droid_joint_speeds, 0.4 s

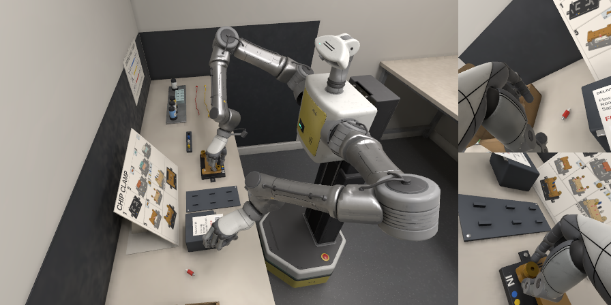R joints 113 41 -116 115 -126 31 -99, 523 -6 56, 0 0 -100, 75 66 0, 15, tips 15 28 134, 16 73 136, 7 47 80, -11 43 71. L joints 113 95 -122 128 -144 58 -82, 565 419 143, 32 11 -94, -89 -32 -34, 34, tips 14 -16 125, 16 -86 127, 7 -47 80, -11 -43 71. Torso joints 727. Base. Camera 571 818 891, -9 -73 -67, -99 14 -2

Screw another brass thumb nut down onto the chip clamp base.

[-0.07, -0.02, 0.14, 0.06, -0.03, 0.38, 0.33, 0.92, 0.000, 0.009, -0.003, 0.002, -0.013, -0.002, 0.000, 0.000, 0.000, 0.000, 0.000, 0.000, 0.00, 0.00, 0.00, 0.00, 0.00, 0.00, 0.00, 0.67, 0.000, 0.000, 0.000, 0.000, 0.000, 0.000, 0.000, 0.000, 0.000, 0.000, 0.000, 0.000, 0.000, 0.000, 0.000, 0.000]
